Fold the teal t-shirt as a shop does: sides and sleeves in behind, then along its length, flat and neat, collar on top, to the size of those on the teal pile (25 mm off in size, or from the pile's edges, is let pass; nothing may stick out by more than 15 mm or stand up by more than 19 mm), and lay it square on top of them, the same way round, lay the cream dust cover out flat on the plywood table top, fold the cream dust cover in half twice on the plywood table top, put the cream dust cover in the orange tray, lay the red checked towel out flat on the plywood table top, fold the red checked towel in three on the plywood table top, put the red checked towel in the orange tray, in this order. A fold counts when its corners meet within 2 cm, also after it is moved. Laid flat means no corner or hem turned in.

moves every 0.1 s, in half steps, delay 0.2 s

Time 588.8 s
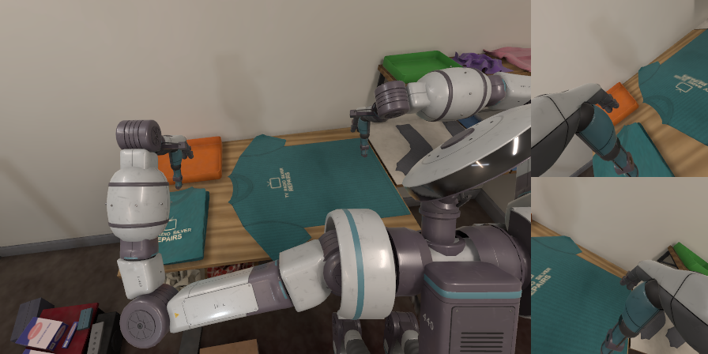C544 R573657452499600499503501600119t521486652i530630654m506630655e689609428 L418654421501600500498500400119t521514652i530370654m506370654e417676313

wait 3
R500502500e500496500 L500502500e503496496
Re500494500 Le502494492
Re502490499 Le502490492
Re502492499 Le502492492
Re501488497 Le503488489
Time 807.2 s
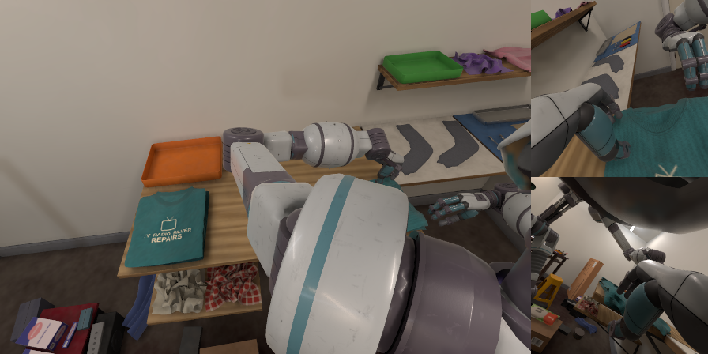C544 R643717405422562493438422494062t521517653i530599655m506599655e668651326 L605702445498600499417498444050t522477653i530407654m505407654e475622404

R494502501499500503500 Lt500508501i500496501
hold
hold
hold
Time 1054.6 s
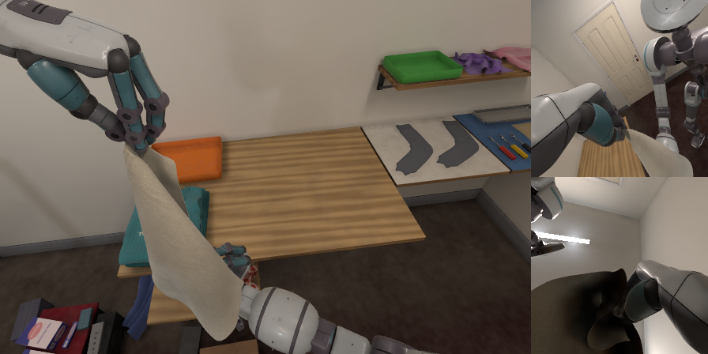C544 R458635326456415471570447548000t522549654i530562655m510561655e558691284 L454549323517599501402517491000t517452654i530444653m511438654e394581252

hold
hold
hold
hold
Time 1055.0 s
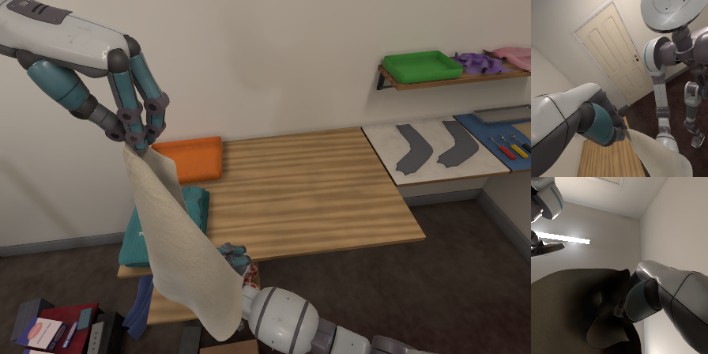C544 R458635326456415471570447548000t522549654i530562655m511561655e558691284 L454549323517599501402517491000t517452654i530444653m511438654e394581252

hold
hold
hold
hold
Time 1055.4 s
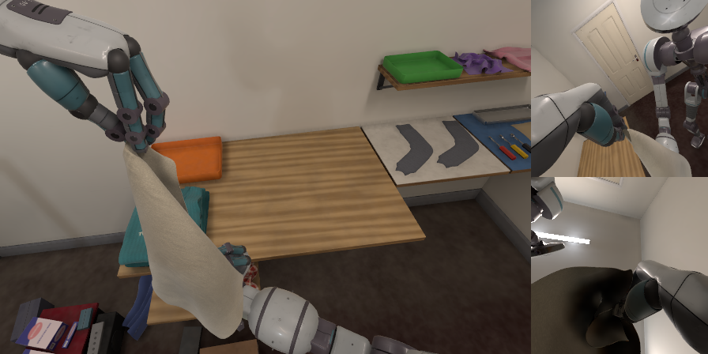C544 R458635326456415471570447548000t522549654i530562655m511561655e558691284 L454549323517599501402517491000t517452654i530444653m511438654e394581252

hold
hold
hold
hold
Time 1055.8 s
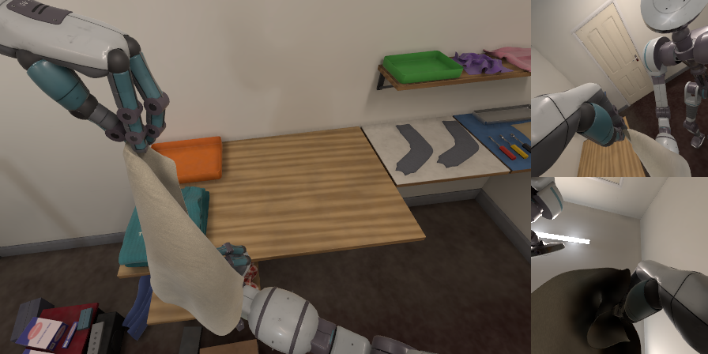C544 R458635326456415471570447548000t522549654i530562655m511561655e558691284 L454549323517599501402517491000t517452654i530444653m511438654e394581252

R502498503502500499500 L497502499500498500500
R505496509503500496500 L495506498503492501500
R510494513505502493500 L492510498504486500500
R513494515506504490500 L489512497506482499500
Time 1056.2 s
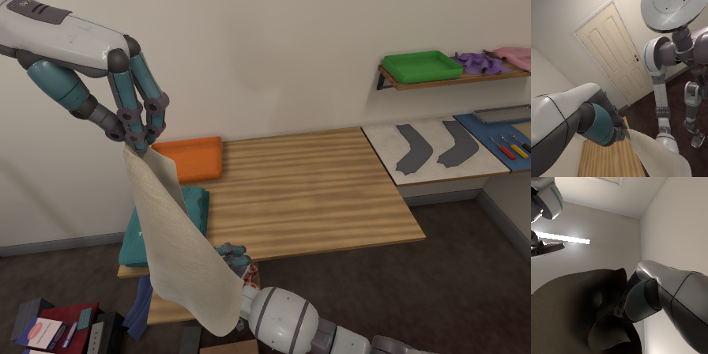C544 R458635326456415470570447547000t522549654i530562655m511561655e559691285 L454550323517599502402517490000t517452654i530444653m511438654e393581251

R516492521507504487500 L485516494508478498500
R517490522507502487500 L485518494508474498500
R518488524508502486500 L484520493508472498500
R517490522508504486500 L484520495508472498500
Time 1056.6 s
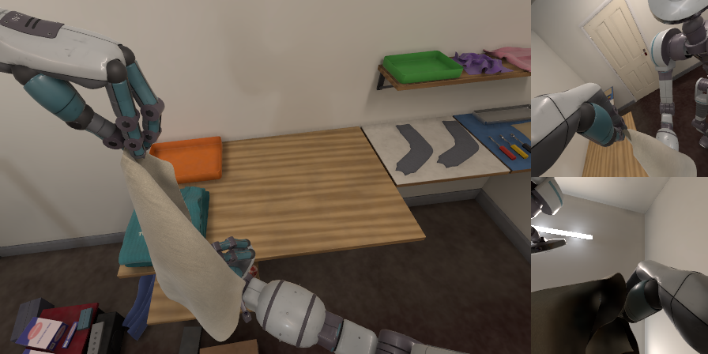C544 R460634330449420468567440544000t521549654i530562655m511561655e566691289 L452552322517598508404518478000t517452654i530444653m511438654e389585243

R518490524508504486500 L484520495508472498500
R517490522508504486500 L485520494508474498500e479516443
R517488522508504486500 L484518493508474498500e480512440
R516488521508504486500 L485518494508472498500
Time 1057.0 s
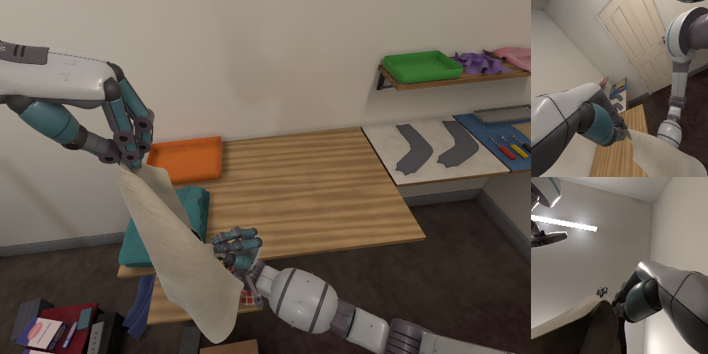C544 R464632334441427464561431539000t521550654i530562655m511561655e574690295 L449557322516597516411521460000t517452654i530443653m511438654e385589232

R516488521508504486500 L485520494508472498500
R516488521508504486500 L485520494508472498500
R515488519508502486500 L484522495508472498500
R515488519507502484500 L485520494508472498500
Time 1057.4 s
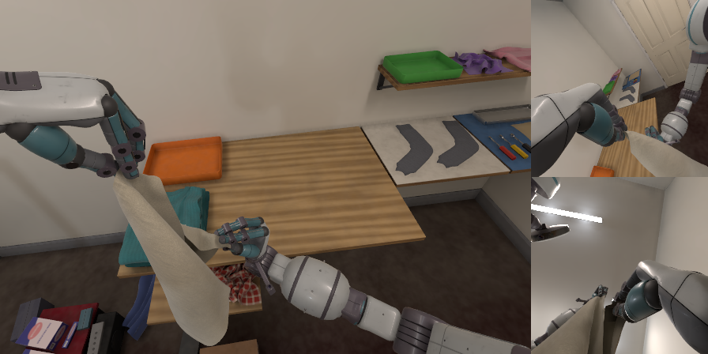C544 R466630339433436462555423532000t521550654i530562655m511562655e582688301 L445560321513596524420525445000t518452654i530443653m511438654e382591221

R515488519507504484500 L485520494508474498500
R516488516508504486500 L486520496509474500500
R513486515508504486500 L486520496509472500500
R513486515508504486500 L486520496508472498500
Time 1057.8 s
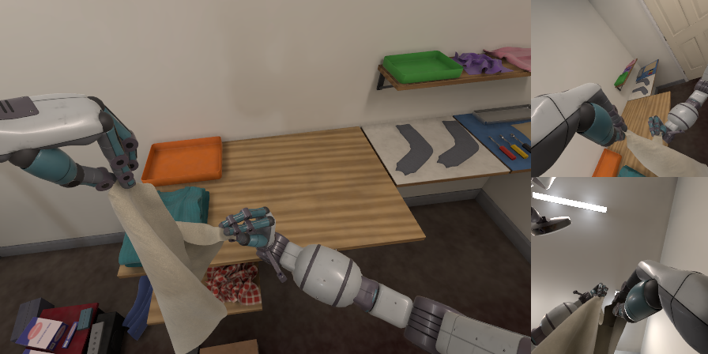C544 R469628343426445460547416527000t521550654i530562655m511562655e590686306 L442564320509595531433529432000t518452654i530442653m511438654e380594210

R512486514508504486500 L485520494508472498500
R514486513508504486500 L485520494508472498500
R513486511506506483500 L485520494508472498500
R513486511505506481500 L488520495508474498500
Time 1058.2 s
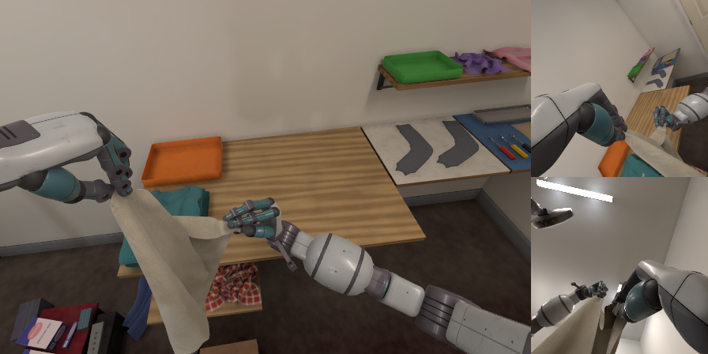C544 R472625345421455459540411521000t521550654i530563655m511562655e598682311 L439569320502593538448533422000t518452654i530442653m511438654e379595199

R513484511504508479500 L488520495509474500500
R513482511504508479500 L486520496509472500500e500496459
R512484509504508479500 L486520496508472498500
R512484509506508478500 L486520496508472498500
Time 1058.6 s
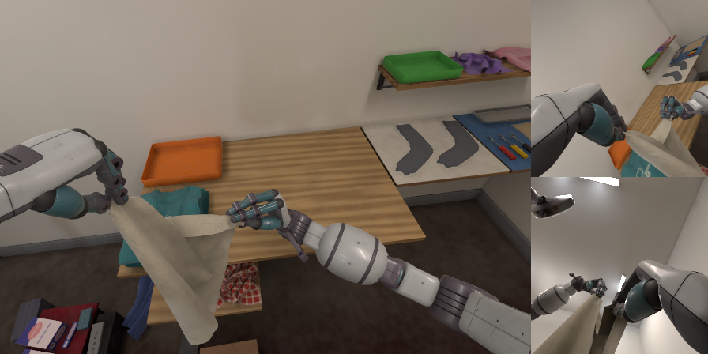C544 R474622348414468461528405516000t521550653i530563655m511562655e609678315 L436572319496590543464539415000t518452654i530442653m511438655e379595191

R512484509506508478500 L486520496508472498500
R513482511505508481500 L486520496507472501500
R512484509505508481500 L487520498507472501500
R509482509504508479500 L487520498508474498500
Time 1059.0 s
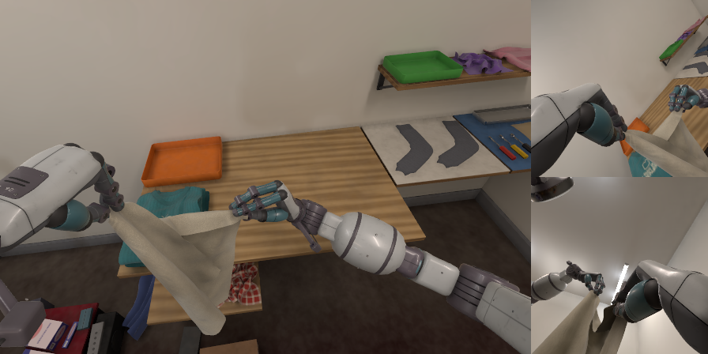C544 R476620350408483465514402511000t521550653i530563655m511562655e619672320 L433576319489588546482544412000t518452654i530442653m511438655e379596186

R509482509506508478500 L487522498508472498500
R511482508506508478500 L486522496506472499500
R511482508506510478500 L487522498507472501500
R510482510504510479500 L486520499507472501500
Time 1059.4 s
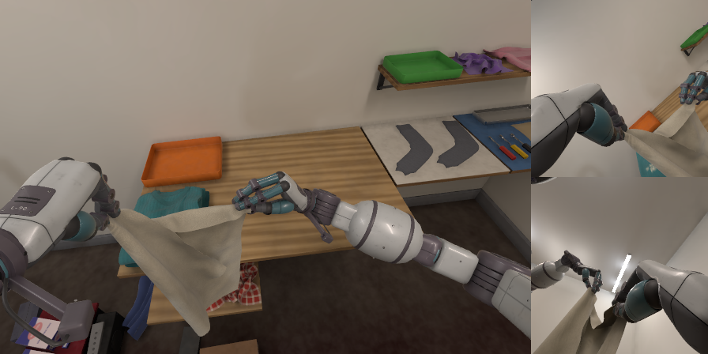C544 R478616352405497469501400507000t521550654i530563655m511562655e629663325 L429581318480586548499549413000t518452654i530442653m511438655e380598185

R509480509504508479500 L487520498506472499500
R509480509504508479500 L486520496506472499500
R508480507504508479500 L487520498506472499500
R508482507504508479500 L486520499507472501500
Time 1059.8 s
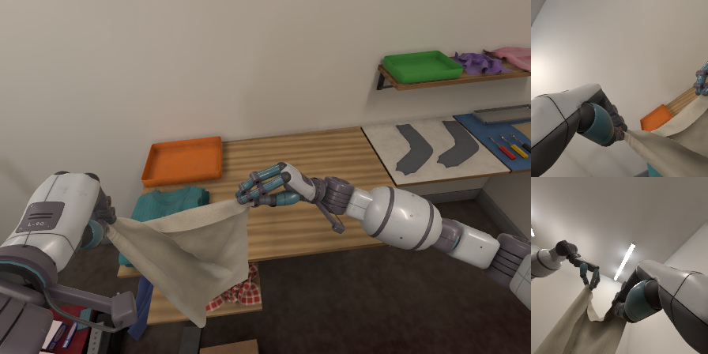C544 R480613354404513475486401504000t521550654i530563655m511562655e638653330 L426584318472583548517553417000t518451654i530441654m511438655e380601187

R508480507507508480500 L487520498507472501500e502516529
R508480507506508478500 L487522498507472501500e503516530
R507480505506508478500 L486522499506472499500
R507480505504508479500 L487522501508472498500
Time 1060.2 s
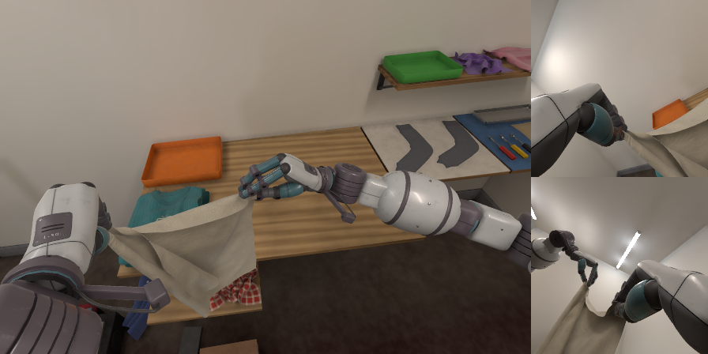C544 R481610355406527481472404501000t521550654i530563655m511562655e645639336 L423588317464581546532557425000t518451654i530442654m511438655e380605192

R507482505504508479500 L486520499506470499500
R506480503506508478500 L486520499506472499500
R506478503506508478500 L486520499506472499500
R506478503504508479500 L486520499507472501500
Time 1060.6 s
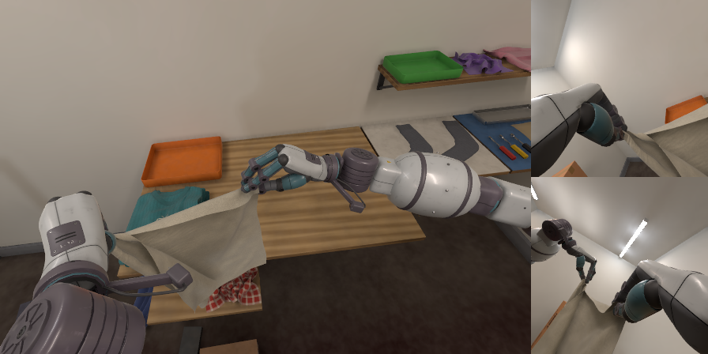C544 R482607356410541487458409500000t521550654i530563655m511562655e651622341 L420592316456579542547560436000t518451654i530442654m511438655e382610200

R504482503505508481500 L488518500506474499500
R504484503504506482500e512414514 L488518500504476500500e509512536
R503484501505506484500e509418511 L488516500504478500500e507508533
R504484503503506485500e508418509 L488514500504480500500
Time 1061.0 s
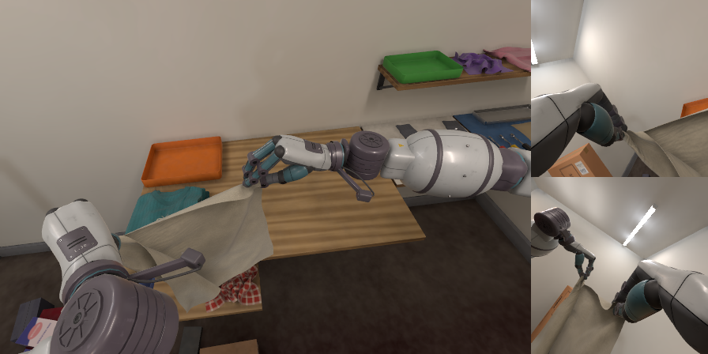C544 R483603357416554494446416499000t521550654i530563655m511562655e654603345 L417596316450578538559563449000t518451654i530442654m511438655e384614207

R504488500504504486500e506420506 L494512501503482498500
R504488500503504489500e504434503 L501504502503488501500e495462519
R504492500e503452501 L502504503501492502500e479410503
R502498499502502495500e501464502 L495506498500494500500e473384488
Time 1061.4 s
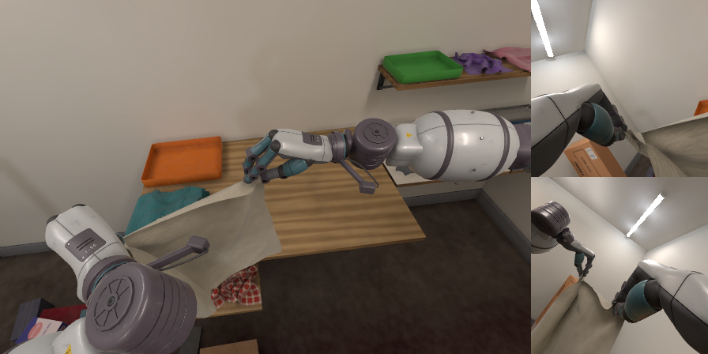C544 R484600358421562498438421499000t522550654i530563655m511561655e656589346 L415599316446577534565564459000t518451654i530441654m511438655e384613212

R501496502 L490504494501494497500e484414488
R500498500 Le493460492
R500500500499500498500
R500500500
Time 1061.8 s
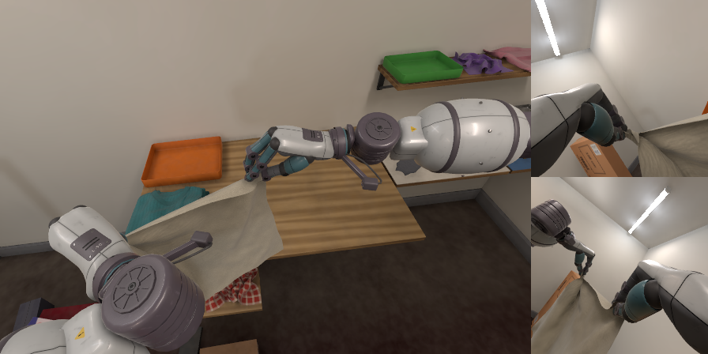C544 R484600358423564499436423499000t522550654i530563655m511561655e656584346 L414600316444576532566565463000t518451654i530442653m511438655e380597210

hold
hold
hold
hold
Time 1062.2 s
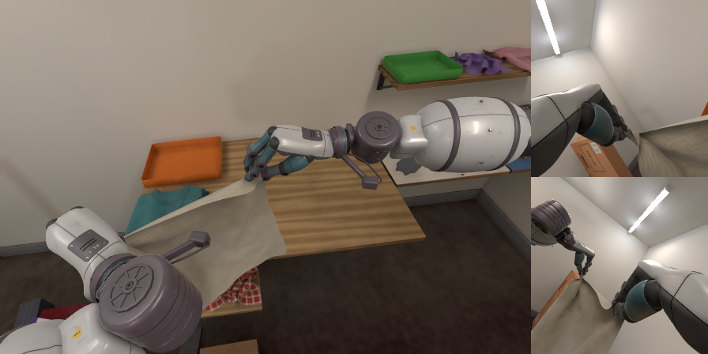C544 R484600358423564499436423499000t522550654i530563655m511561655e656584346 L414600316444577532567564462000t518451654i530442653m511438655e380597210

hold
hold
hold
hold
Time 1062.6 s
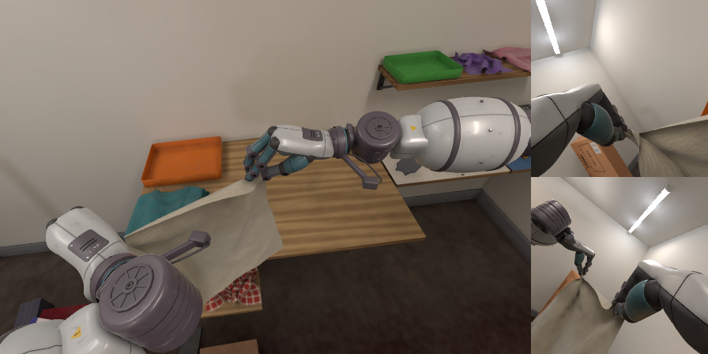C544 R484600357423564499436423499000t522550654i530563655m511561655e656584346 L414600316444577532567564462000t518451654i530442653m511438655e380597210

hold
hold
hold
hold
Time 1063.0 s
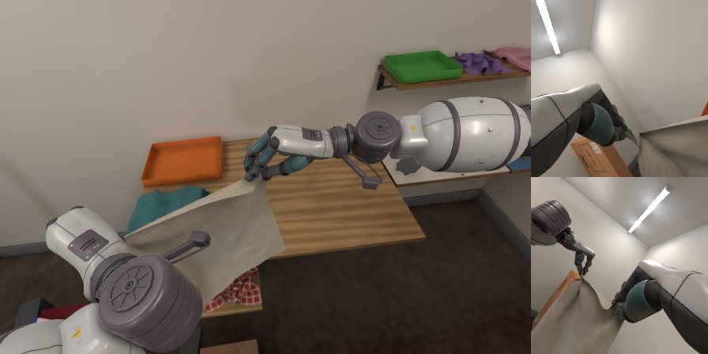C544 R484600357423564499436423499000t522550654i530563655m511561655e656584346 L414600316444577532567564462000t518451654i530442653m511438655e380597210

hold
hold
hold
hold
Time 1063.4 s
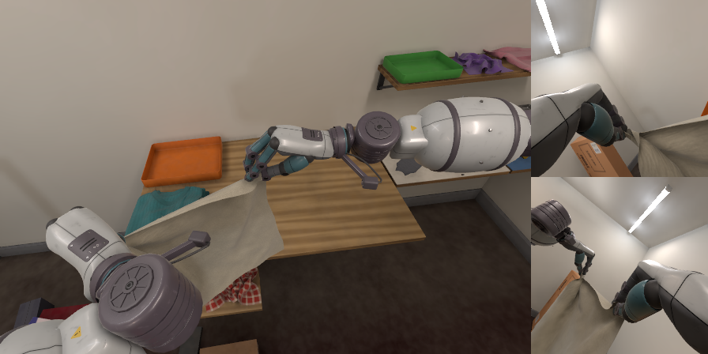C544 R484600357423564499436423499000t522550654i530563655m511561655e656584346 L414600316444577532567564462000t518451654i530442653m511438655e380597210

hold
hold
hold
hold
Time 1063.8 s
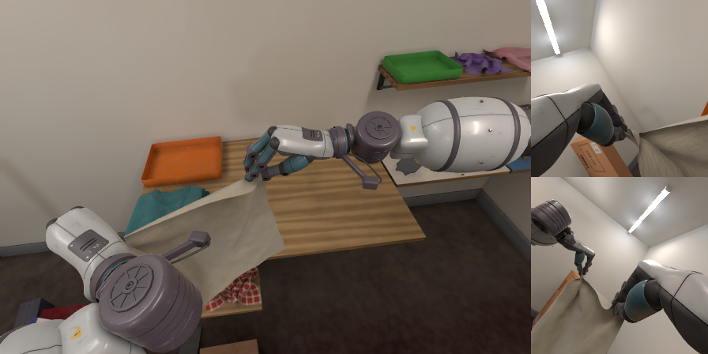C544 R484600357423564499436423499000t522550654i530563655m511561655e656584346 L414600316444577532567564462000t518451654i530442653m511438655e380597210

hold
hold
hold
hold
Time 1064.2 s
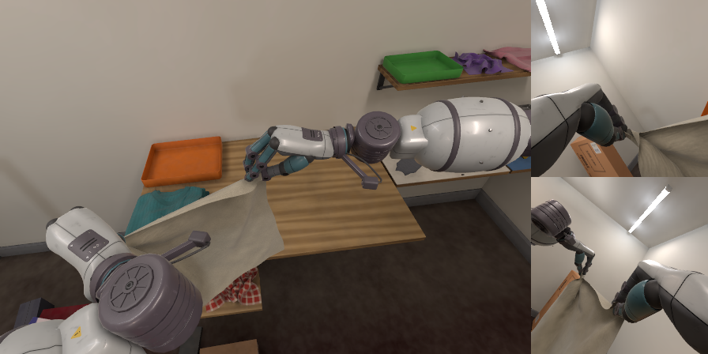C544 R484600357423564499436423499000t522550654i530563655m511561655e656584346 L414600316444577532567564462000t518451654i530442653m511438655e380597210

hold
hold
hold
hold
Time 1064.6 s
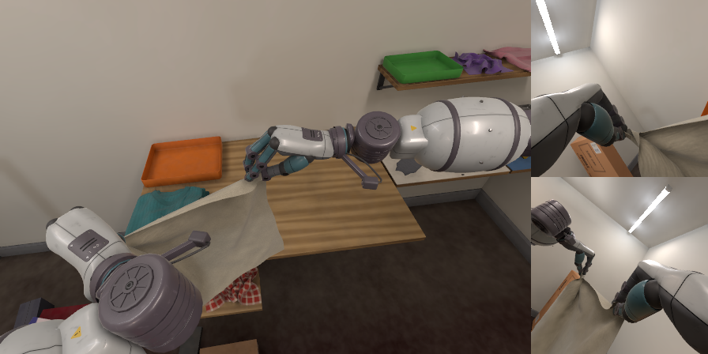C544 R484600357423564499436423499000t522550654i530563655m511561655e656584346 L414600316444577532567564462000t518451654i530442653m511438655e380597210

hold
B503499496
B511496486
B524491470
B536486453
B547482440
B554479430
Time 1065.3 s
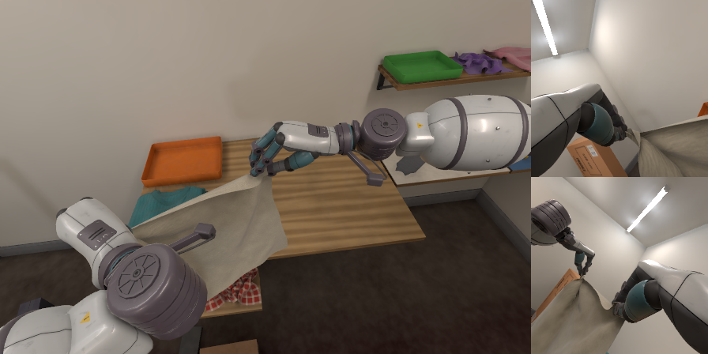C544 R491598365424564504436423502000t522550654i530563655m511561655e664583347 L419599327446576536565564459000t518451654i530442653m511438655e379597230

L502502508498498501500 B558477425
B558476424
B555477428
L504496495 B549480435
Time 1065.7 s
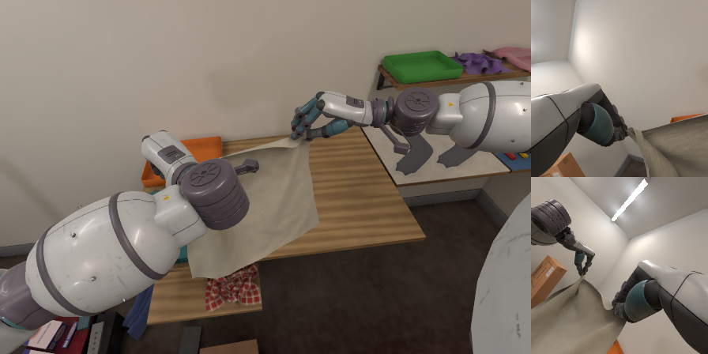C544 R520600399426564518437424516000t522550654i530563655m511561655e686584345 L441600376454577544555564447000t518451654i530442653m511438655e384597290

B541484446
B531488460
B519493476
hold
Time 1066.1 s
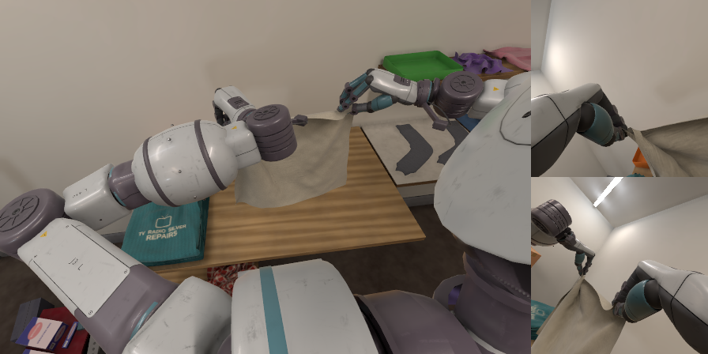C544 R551600422430564531441423526000t522550654i530563655m511561654e703584340 L470600413462577551545564438000t518452654i530443653m511438655e397597334

hold
hold
hold
hold
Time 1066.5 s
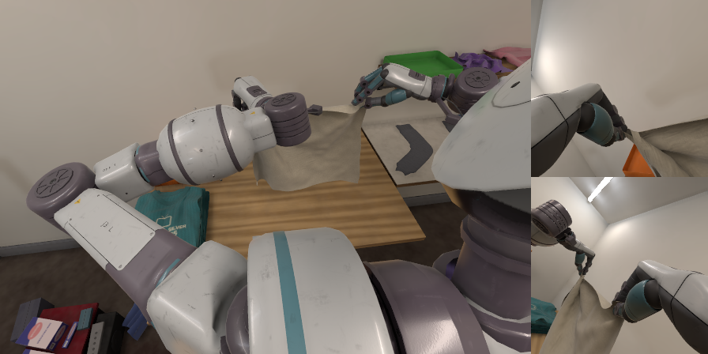C544 R556600424431564533442423528000t522550654i530563655m511561654e705584339 L475600418463577552544564437000t518452654i530443653m511438655e398597338

hold
hold
hold
hold
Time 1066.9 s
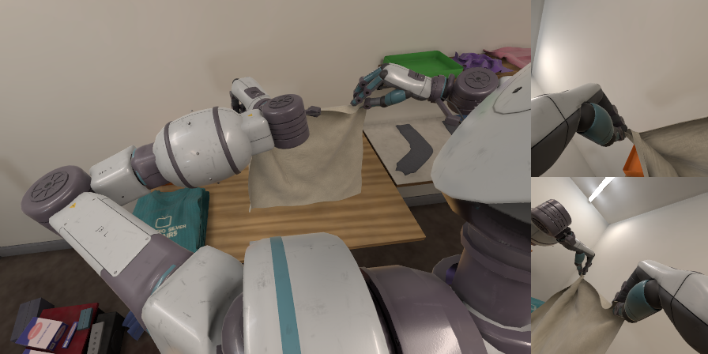C544 R556600425431564533442423528000t522550654i530563655m511561654e705584339 L475600418463577553544564437000t518452654i530443653m511438655e398597338

hold
hold
hold
hold
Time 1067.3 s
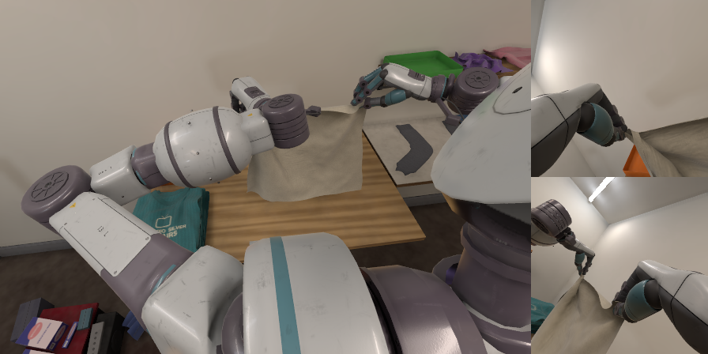C544 R556599424431564533442423528000t522550654i530563655m511561654e705584339 L474600417463577553544564437000t518452654i530443653m511438655e398597338

hold
hold
hold
hold
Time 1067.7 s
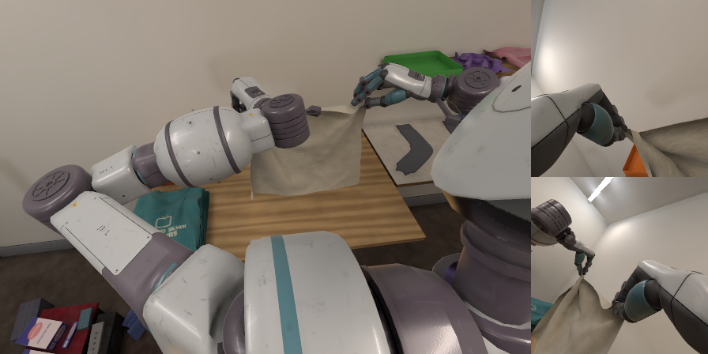C544 R556600424431564533442423528000t522550654i530563655m511561654e705584339 L475600418463577553544564437000t518452654i530443653m511438655e398597338

hold
hold
hold
hold
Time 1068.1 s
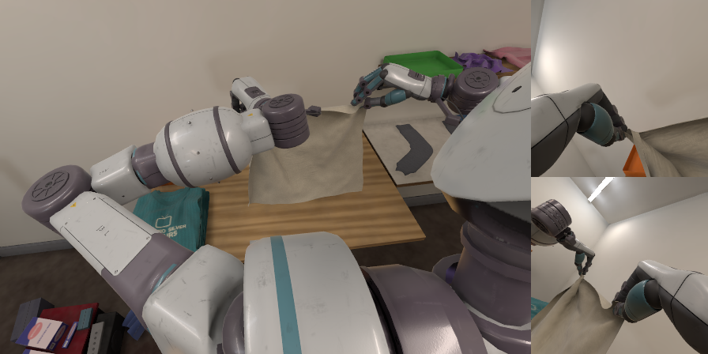C544 R556600424431564533442423528000t522550654i530563655m511561654e705584339 L475600418463577553544564437000t518452654i530443653m511438655e398597338

hold
hold
hold
hold
